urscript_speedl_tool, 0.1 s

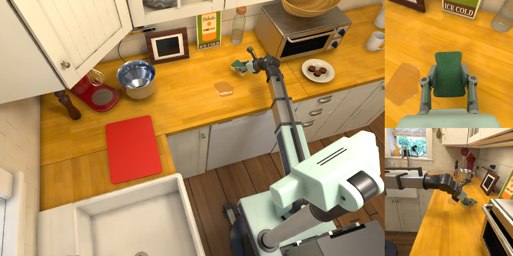R 275 1109 1096, -54 64 54, 71 0 70, 49. Base. Camera 2097, -1 86 52, 100 1 0

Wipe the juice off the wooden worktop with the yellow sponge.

speedl(in_tool([-0.020, -0.067, 0.053, 0.00, 0.00, 0.00]), a=5)
rq_move(128)
set_base([0.000, 0.000, 0.00])
